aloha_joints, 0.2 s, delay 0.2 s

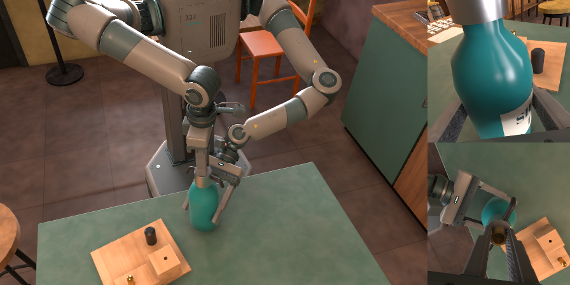R joints 127 29 -131 90 -57 72 166, 654 -221 253, 0 0 -100, 84 -54 0, 23. L joints 72 9 -98 94 10 -39 72, 666 -237 69, 57 -70 -43, -78 -63 0, 87. Torso joints 673. Camera 1260 -450 998, -65 28 -71, 39 92 1
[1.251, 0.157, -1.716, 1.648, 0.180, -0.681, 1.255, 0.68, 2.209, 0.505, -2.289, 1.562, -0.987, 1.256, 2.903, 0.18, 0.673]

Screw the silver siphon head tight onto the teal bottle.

[1.250, 0.157, -1.715, 1.649, 0.180, -0.681, 1.256, 0.61, 2.169, 0.535, -2.212, 1.565, -1.042, 1.300, 2.506, 0.27, 0.673]
